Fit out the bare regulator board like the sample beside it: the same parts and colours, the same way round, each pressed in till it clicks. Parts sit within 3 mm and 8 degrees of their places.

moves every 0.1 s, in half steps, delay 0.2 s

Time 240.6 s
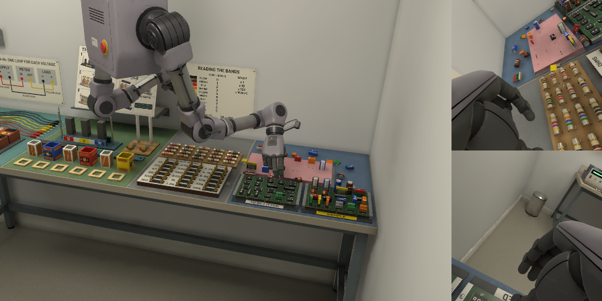C525 R557682599518598490474495403026t515526624i522567625m505567625r489540566l473538559e482637593 L465670706500600500400500499021t515478625i523429626m505456574r489460566l473463559e385641655

hold
hold
R503500501
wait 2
R500502500
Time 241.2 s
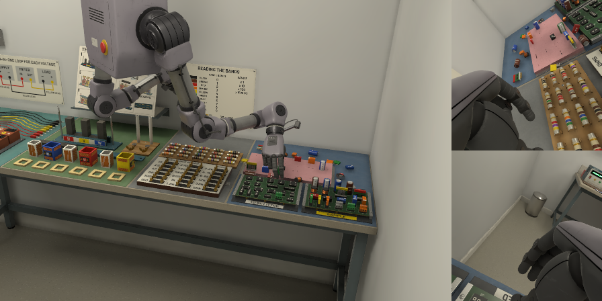C525 R557681599518598490474495404026t515526624i522567625m505567625r489540566l473538559e482636593 L465670706500600500400500499021t515478625i523429626m505456574r489460566l473463559e385641655

hold
hold
B500497497
B500490490
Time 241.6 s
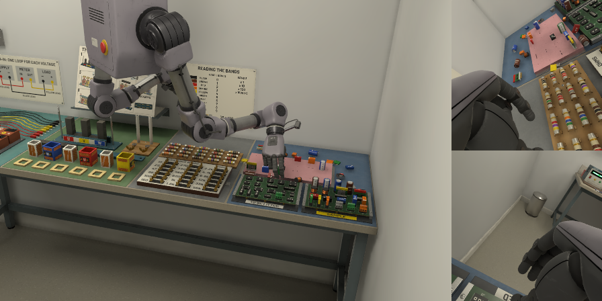C525 R557682599518598490474495404026t515526624i522567625m505567625r489540566l473538559e482636593 L465670706500600500400500499021t515478625i523429626m505456574r489460566l473463559e385641655

B499479479
B498468467
B497458457
B496450448
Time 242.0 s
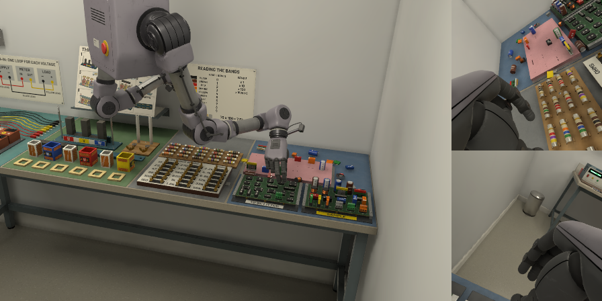C525 R560682589518598489470495405026t515526624i522567625m505567625r489540566l473538559e484636588 L472670700500600500400500503021t515478625i523429626m505456574r489460566l473463559e388641652

B495442441
B495438436
B494435433
B494433431
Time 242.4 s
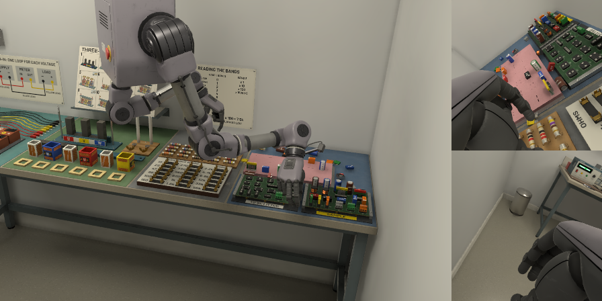C525 R566682546516598486455495411026t515526624i522567625m505567625r489540566l473538559e491636560 L497670670500600500402500519021t515478625i523429626m505456574r489460566l473463559e406641638

B493433431
B494436433
B494441438
B495448446
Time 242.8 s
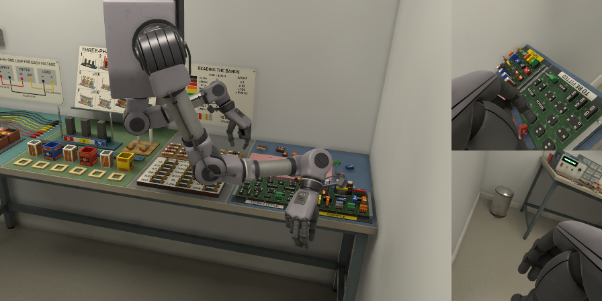C525 R565682499513598484440495420026t515526624i522567625m505567625r489540566l473538559e493636522 L519670633500600500407500537021t515478625i523429626m505456574r489460566l473463559e426641616

B496455453
B498463461
B499473472
B499484484
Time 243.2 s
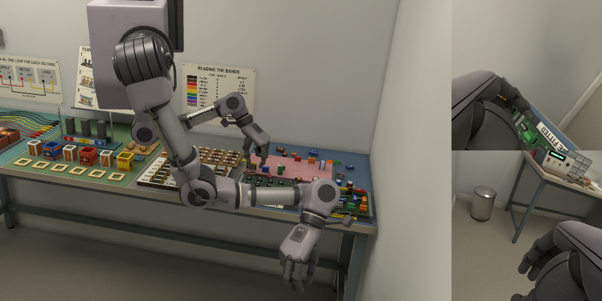C525 R554682452510598482426495433026t515526624i522567625m505567625r489540566l473538559e488636491 L534670592500600500415500553021t515478625i523429626m505456574r489460566l473463559e438641594

hold
hold
hold
hold
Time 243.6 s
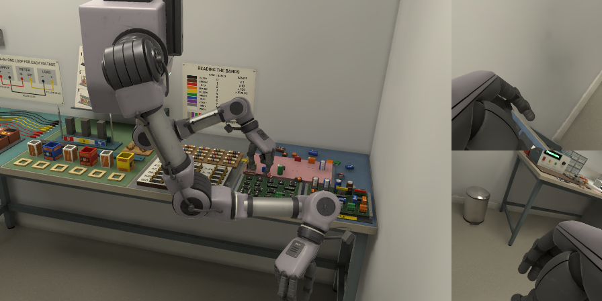C525 R550682442509598481423495436026t515526624i522567625m505567625r489540566l473538559e486636480 L536670583500600500417500556021t515478625i523429626m505456574r489460566l473463559e441641586

hold
hold
hold
L515514537500492500500t500502500i500498500
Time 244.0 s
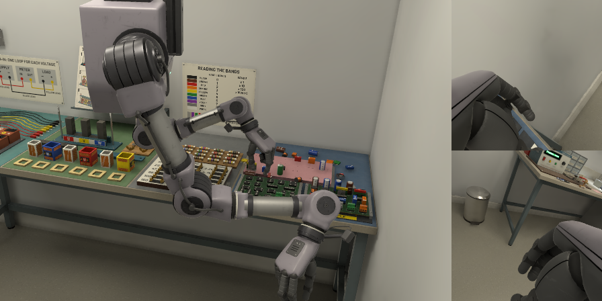C525 R550682442509598481424495436026t515526624i522567625m505567625r489540566l473538559e486636481 L536670583500600500417500556021t515478625i523429626m505456574r489460566l473463559e441641587

L528526577500486500500t500505500i501495500
L533530597500484500500t500505500
L533530593500482500500
L534532590500482500500
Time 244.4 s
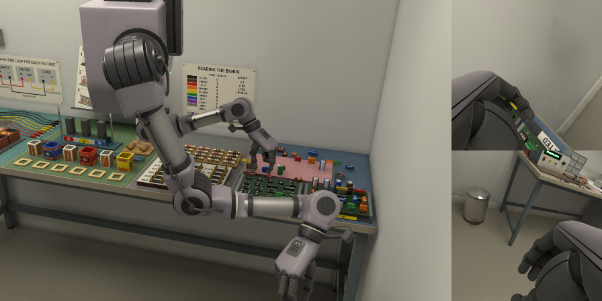C525 R550682443509598481424495436026t515526624i522567625m505567625r489540566l473538559e486636481 L540674594499600500414500551026t515481625i523426626m505456574r489460566l473463559e442640599

L535530592501482497500i500499500
L535530594501482497500
L533532593502482499500
L534532590502482499500
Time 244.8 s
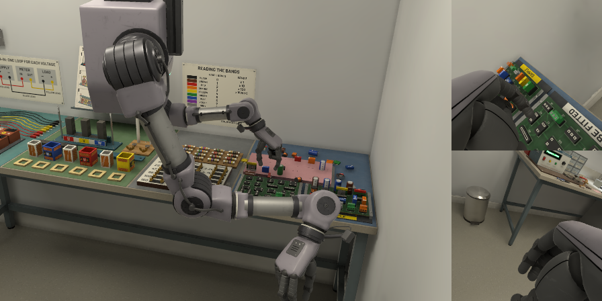C525 R550682442509598481424495436026t515526624i522567625m505567625r489540566l473538559e486636481 L548680613500600500408500539029t515483625i523423626m505456574r489460566l473463559e445635619

L533532593500482500500
L533532593500482500500
L535530592502482499500
L534530590502482499500
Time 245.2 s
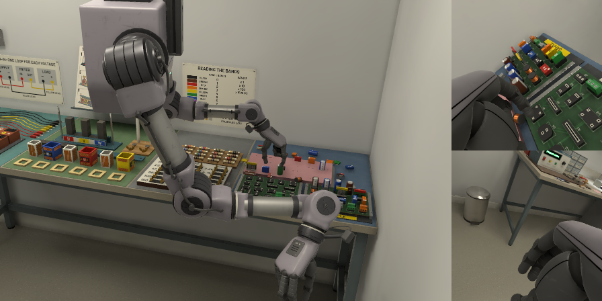C525 R550682442509598481424495436026t515526624i522567625m505567625r489540566l473538559e486636481 L555687633499600499404500527029t515484625i523423626m505456574r489460566l473463559e452630628

L534532590502482499500
L535532592502482499500
L531530583502484499500
L518518551502490499500
